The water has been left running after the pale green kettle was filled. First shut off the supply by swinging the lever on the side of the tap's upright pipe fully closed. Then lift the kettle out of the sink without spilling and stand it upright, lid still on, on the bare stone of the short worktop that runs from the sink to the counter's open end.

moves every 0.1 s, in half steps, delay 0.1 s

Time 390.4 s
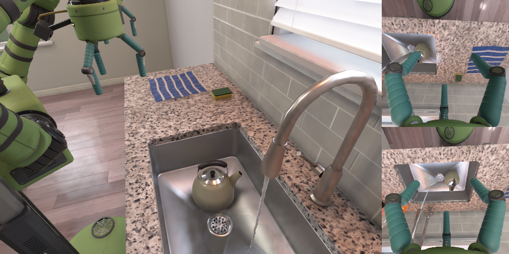C537 R457545355500600500430500571102e427518300 L437541431500600500430500571102e377519436

hold
R503500499
R508504490501504498500
R522512476501508496500
R539524459502514494500
R555536444503518492500
R571552430502522490500e529560449
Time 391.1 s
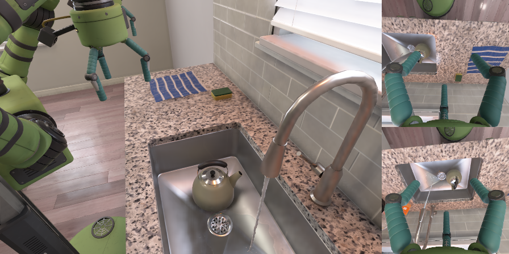C537 R463548350503600501435501576102e428522296 L437541431500600500430501571102e377519436

R579566425502526490500e537576445
R588582424500528489500e546592445
R593596432499526487500e552602451
R597608446497524484500e559612460
R597616468496518482500e567618476
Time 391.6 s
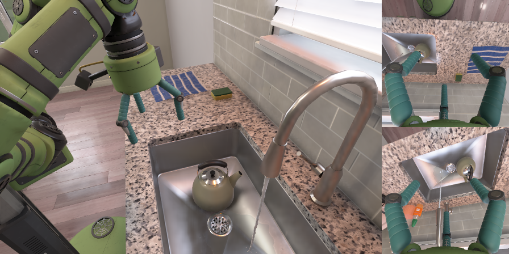C537 R479563335510599501449504586102e435537286 L437541431500600500430501571102e377519436

R596616495495514479500e575620494
R592608523492508476500e581616513
R588594550493504472500e586606534
R581578575493500466500e585596548
R572556593495496462500
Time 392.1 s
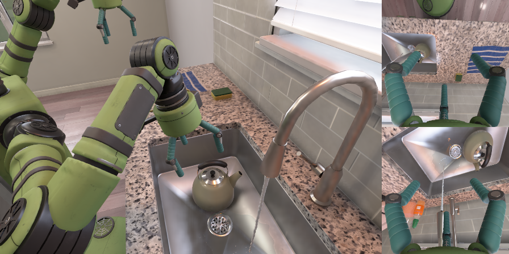C537 R499586337526597496458515590102e451562285 L437541431500600500430500571102e377519436

R560534608497492461500
R548514612500490460500e565550573 Le502500501
R536500609502488460500e555536569
R527488600503488463500e544518561
R516482585503490469500e536512554
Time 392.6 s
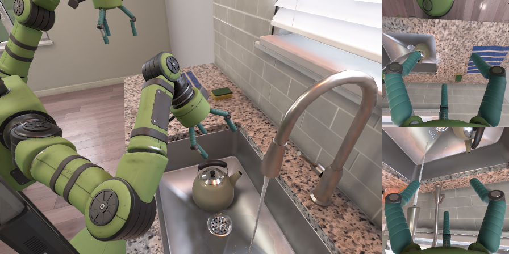C537 R511591362555584498459529586102e468577302 L438541431500600500430500571102e377519436

R510482565505492476500
R505486544502494484500
R502494522502496490500
R501498509
hold
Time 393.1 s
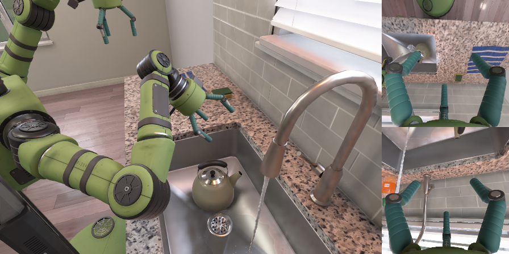C537 R512589371564576502459533585102e472578309 L437541431500600500430501571102e377519436

hold
hold
R514506492501502498460
R532514482500506494460
R559526466499508487460
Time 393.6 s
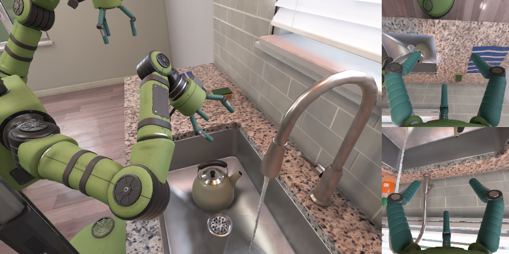C537 R514590370565576501460533586083e471578307 L437541431500600500430501571102e377519436

R581536453499512480460
R600544443499514474460
R610548438500514472460
R615550436498514470476
R615550436498514470500
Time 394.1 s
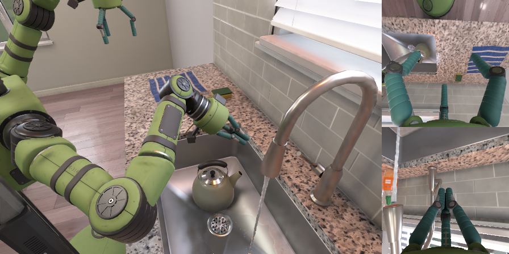C537 R535599359577563494475539589002e466578299 L437541431500600500430501571102e377519436

R612548439498516471500
R602542444499514474500
R584528456499512478500
R564510470499508485500
R545486487499504491500
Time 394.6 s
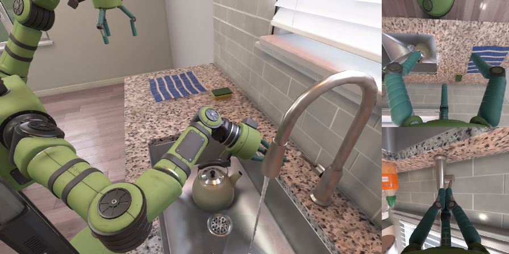C537 R554606348585550485490543590002e466580299 L438541431500600500430501571102e377519436

R532468499
R530458507
R533458508
R541460511
R543462511
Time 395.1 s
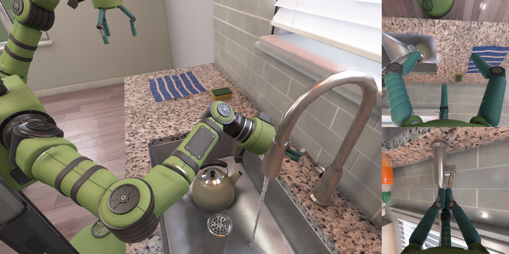C537 R562600348586548484492544590002e468582303 L437541431500600500430500571102e377519436

R541470511
R536476511
R525486507
hold
hold
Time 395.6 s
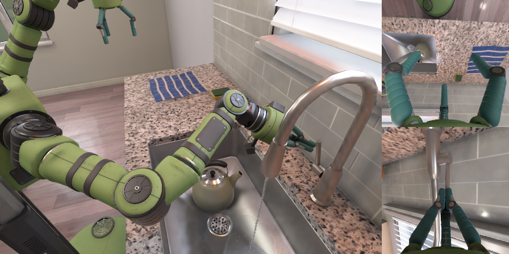C537 R569595350586548484492544590002e473584310 L437541431500600500430501571102e377519436

hold
R502500501
hold
hold
hold
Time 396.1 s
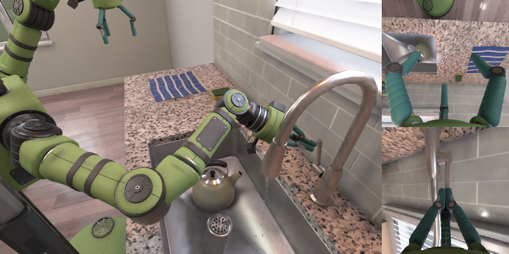C537 R569595350587548484492544590002e473584311 L437541431500600500430501571102e377519436

hold
hold
hold
R506500502
R510500502
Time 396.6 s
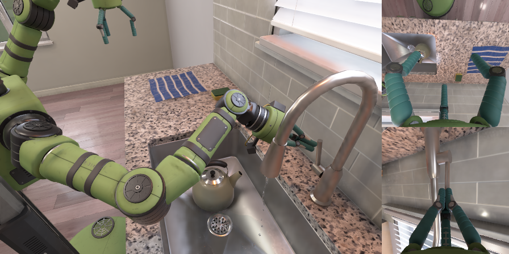C537 R569595350587548484492544590002e473584311 L437541431500600500430501571102e377519436

R514500503
R516500504
R516502504
R518502504
R516502504
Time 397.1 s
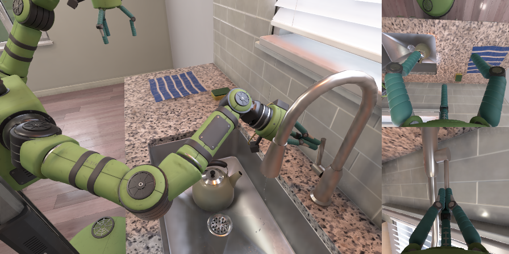C537 R572594351587547484492544590002e474584313 L437541431500600500430501571102e377519436

R518504504
R502502501
hold
hold
hold
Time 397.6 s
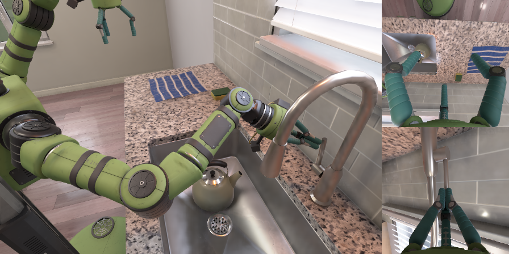C537 R572594351587547484493544590002e474584313 L437541431500600500430501571102e377519436

hold
hold
R489498502500500504500 L487500501
R470492506501500509510 L466500505
R439482514505500517505 L433500507
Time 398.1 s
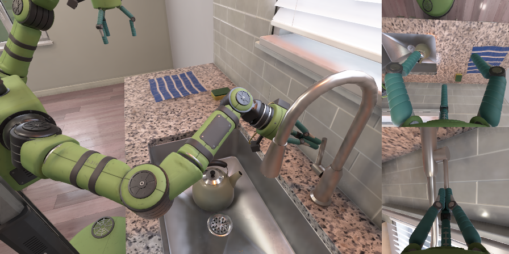C537 R572594351586548484492544590003e474584314 L437541431500600500430500571102e376519437

R411478522507502522506 L402498511
R391490535511504528500 L378498513e376462565
R382512542512506532524 L367498515e369470560
R386542550515508535500 L374500513e379484556
R391564553517510536519 L387500512e400500557
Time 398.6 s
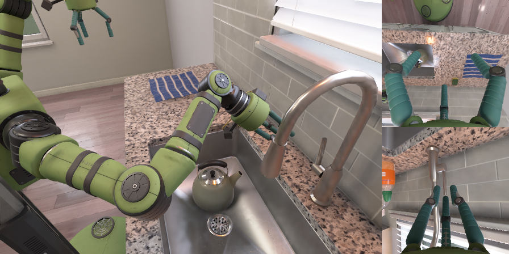C537 R550593358575565487487534593029e473582311 L412541434501600500430501571102e349511452

R396580557518512537500 L414500509e430508546
R397584560521514535519 L438500507
R397584560521514535500 L466500505
R395584559521514535520
R395584559519512535500 L498500499
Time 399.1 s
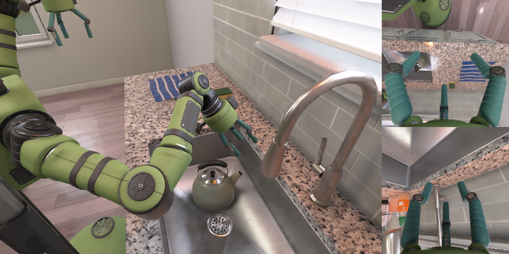C537 R528610371555583492489517598068e474586314 L398541435501600500430501571102e338512458

R398582558519512535517
R403578556518510532500
R412568548517510530507
R430552538513508524500
R452536527508506518500
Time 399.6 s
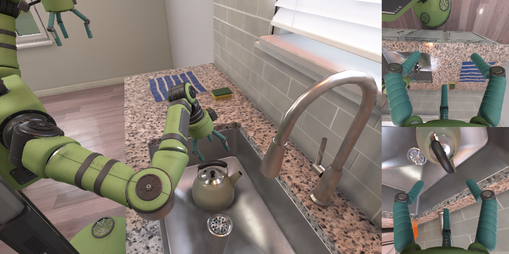C537 R509624381537593499494503600090e474590316 L399541435500600499430501571102e339512458

R474520514505504510500
R489510507
hold
hold
R504512500500498500497
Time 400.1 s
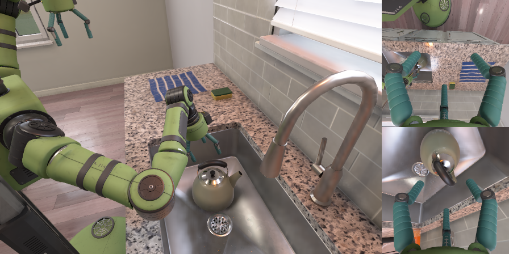C537 R504628384531595501496500600090e474592317 L399541435500600500430500571102e339512458

R510528502500498500494
R519550501
R525566501500500500496
R528576500
R528578500
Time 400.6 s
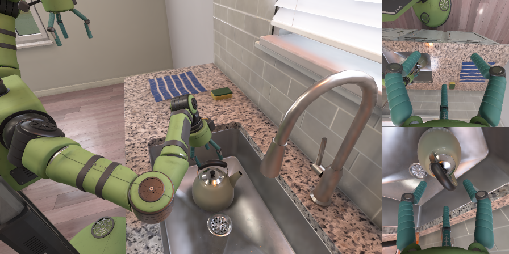C537 R508637384531595501495500600080e473594317 L399541435500600500430501571102e339512458

R523566500501498498500
R519552501501498498460
R511530500501498498460
R506516500500500500460
R502506501500500500460
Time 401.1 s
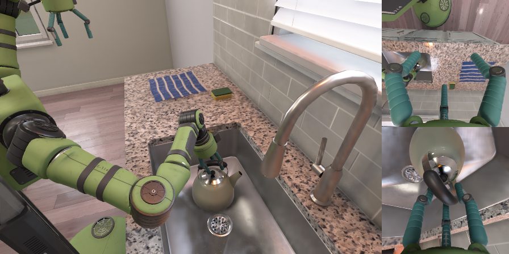C537 R512648384531595502495500600034e472598317 L399541435500600500430500571102e339512458

R499504502500500500490
R499504502500500500490
R499502502501500503490
R499492502
R499480502
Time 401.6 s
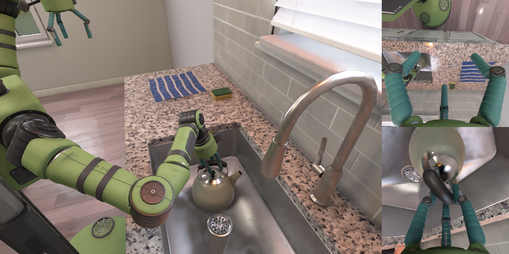C537 R512648384532595502495500600034e472598317 L398541435500600500430500571102e339512458

R499464502
R499448502
R499442502501500496500
R496444500
R496460499
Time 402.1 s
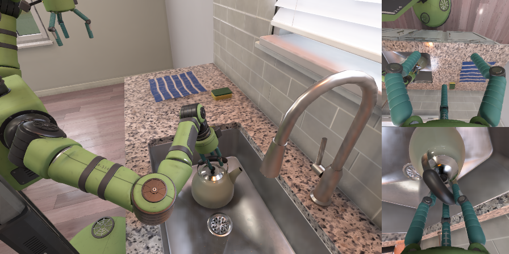C537 R512642384530595501495500600034e473596318 L399541435500600499430500571102e339512458

hold
hold
hold
hold
hold
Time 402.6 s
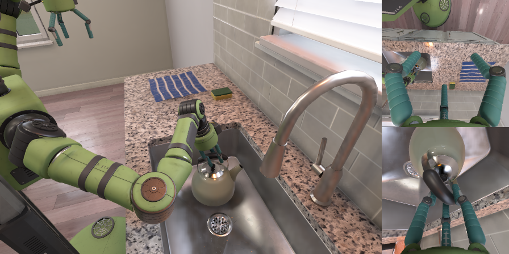C537 R512639384531595501495500600033e473595317 L399541435500600500430500571102e339512458

hold
R496492500
R496490500
hold
R496490500
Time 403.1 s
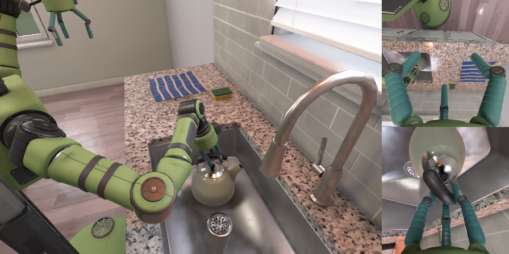C537 R512639384531595501495500600033e473595317 L399541435500600500430500571102e339512458

hold
hold
R496480500
R496464499
R496438500
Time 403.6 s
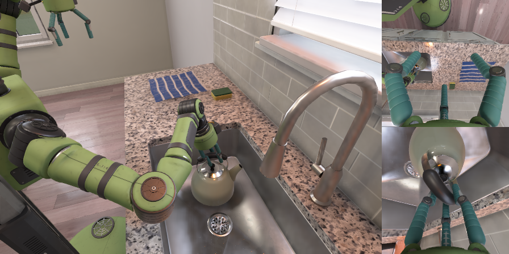C537 R512637384530595501495501600033e474595318 L399541435500600500430500571102e339512458

R497418501
R497396501
R497382501
R495372502e515446516
R493370506e516434521
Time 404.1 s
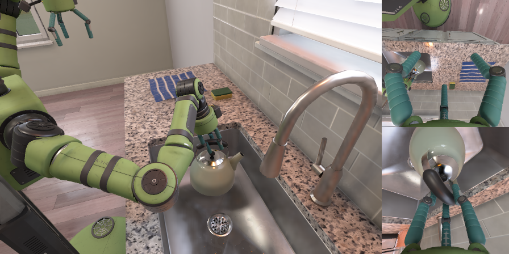C537 R512617384530595501495501600033e476589322 L399542435500600500430500571102e339512458

R486370514e515424523
R480372525503500497500e514422533 Le501498498
R468384541e510420542
R459398553e507422545
R450416567e505426557
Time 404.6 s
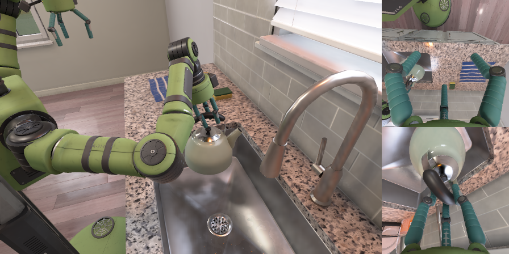C537 R508594390530595501495500600033e479573329 L399542435500600500430500571102e339512458

R441432578e501430562
R433450590e497432567
R425466598e491430571
R424480602e485428575
R421488603e478426577
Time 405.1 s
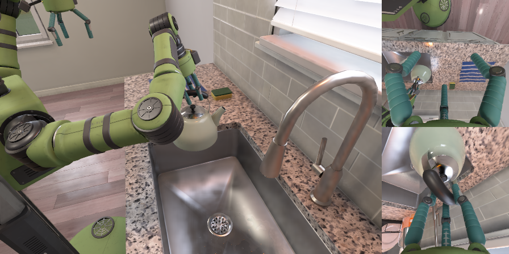C537 R494585409530595502495500600033e478558344 L399541435500600500430500571102e339512458

R421494603e469424578
R421494603e461426582
R422494601e459444594
R422494601e458462597
R422496601e456478603
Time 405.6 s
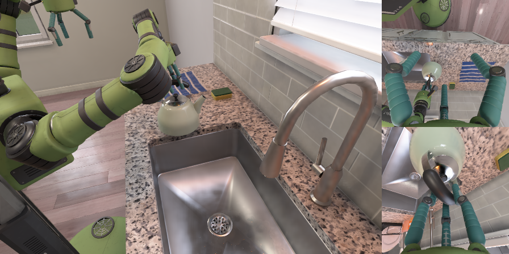C537 R478585431531595501495500600033e471545363 L399542435500600500430500571102e339512458

R425496600
R429498593
R436502581
R449510562
R465518543
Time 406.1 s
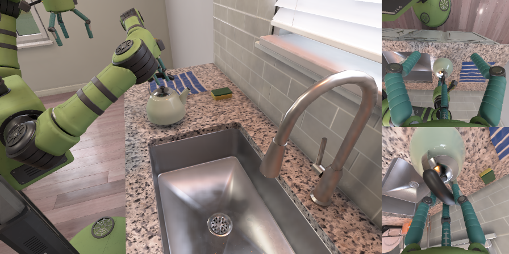C537 R464587451531595501495500600033e461544382 L399542436500600499430500571102e339512458

R480524525
R490524509
R495514502
R496502499
hold
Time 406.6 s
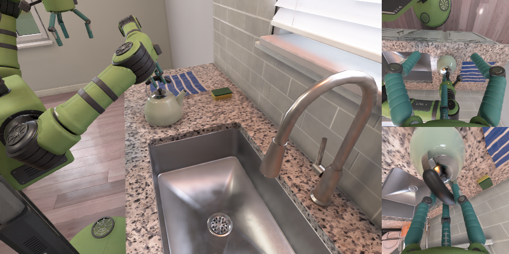C537 R462593455531595502495500600033e460547386 L399542436500600499430500571102e339512458

hold
hold
hold
R499492497
R500492496
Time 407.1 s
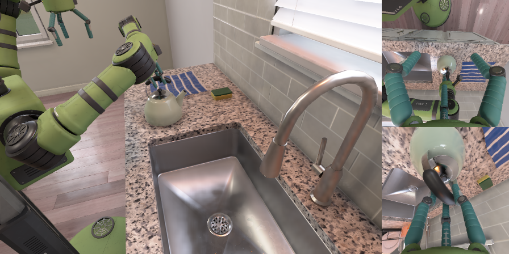C537 R462593454531595502495500600033e460547386 L399542435500600499430500571102e339512458

hold
hold
hold
hold
R496494499
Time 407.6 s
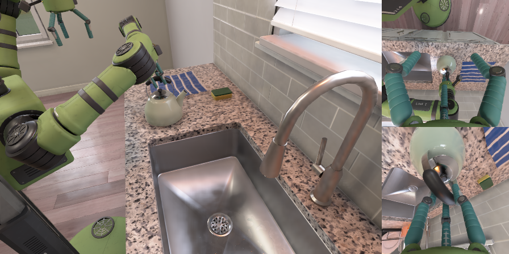C537 R462593454531595502495500600033e460547385 L399542435500600499430500571102e339512458

R496500499
R496504499
R496506499
R497506497
R496506499
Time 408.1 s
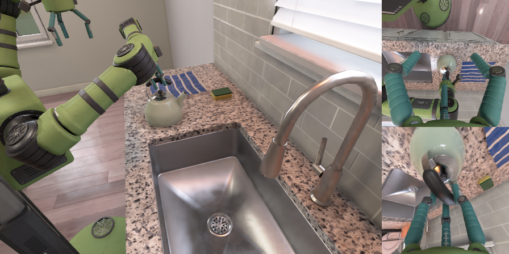C537 R462595454531595502495500600033e461548385 L399542435500600499430500571102e339512458

R497506497
R499512497
R499492497
hold
hold
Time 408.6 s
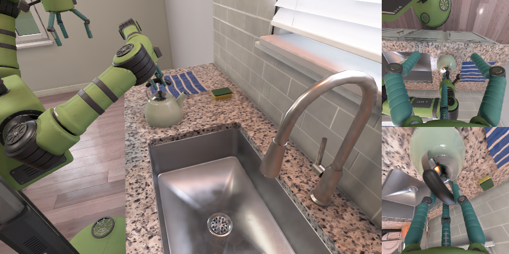C537 R461595454531595502495500600033e461548386 L399542435500600499430501571102e338512458

hold
hold
hold
R499498497500500500540
R498496499500500500540
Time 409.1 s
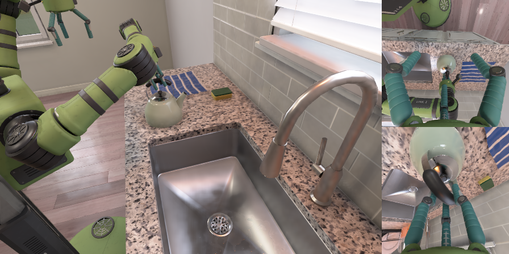C537 R462595454531595502495499600036e461548385 L399541435500600499430501571102e339512458

R499496497500500500540
R498498499500500500536
R496486500
R492470499
R482446498
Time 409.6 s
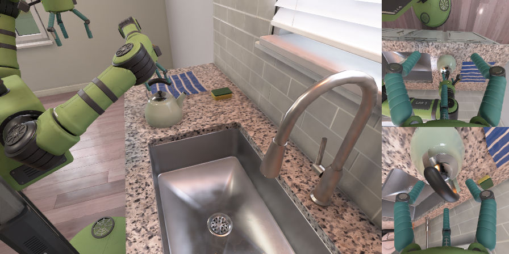C537 R461592454531595502495499600088e460546385 L399542435500600500430500571102e339512458

R477428494e475456499
R476420483e473444488
R485422471e477438475
R492440465e484446468
R497456469e491460471
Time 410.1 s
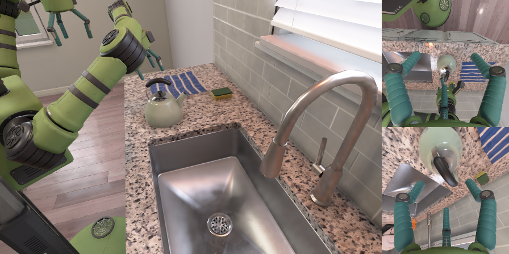C537 R457577450531595502495499600088e456536382 L398541435500600499430501571102e339512458

R499478480
hold
R501498498
hold
hold
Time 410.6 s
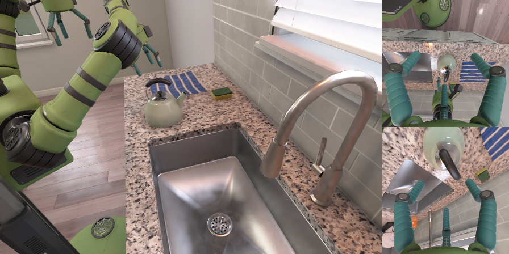C537 R457574447531595502495499600088e455533379 L399541435500600500430500571102e339512458

hold
hold
R499500502
R501502503
hold
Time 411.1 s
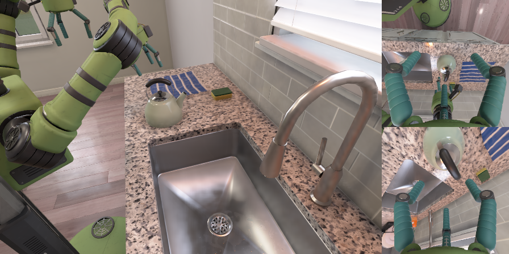C537 R457574447531595502495499600088e455533380 L399541435500600500430500571102e339512458

hold
R500500500
hold
hold
hold
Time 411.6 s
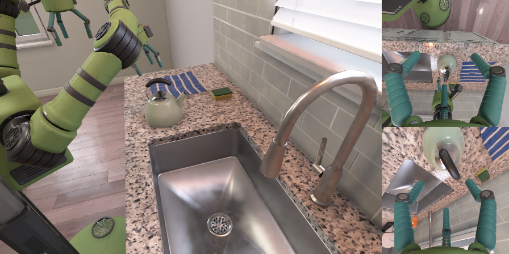C537 R457574448531595502495499600088e455533380 L399541435500600500430500571102e339512458

hold
hold
hold
hold
hold
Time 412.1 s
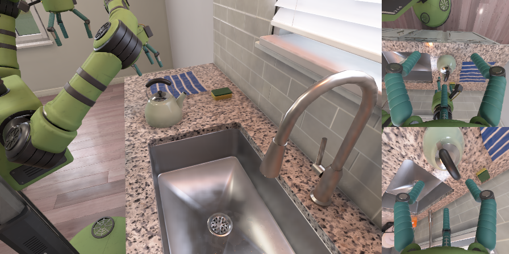C537 R457574448531595502495499600088e455533380 L399541435500600500430500571102e339512458

hold
hold
hold
hold
hold
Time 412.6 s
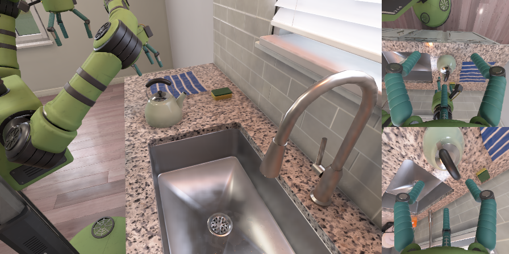C537 R457574448531595502495499600088e455533380 L399541435500600500430500571102e339512458

hold
hold
hold
hold
hold
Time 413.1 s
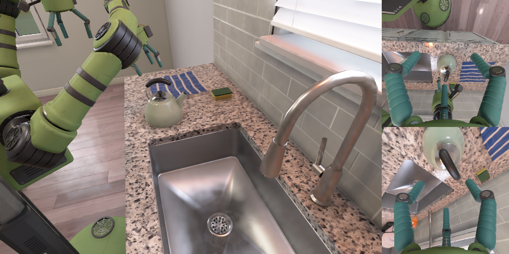C537 R457574448531595502495499600088e455533380 L399541435500600500430500571102e339512458

done
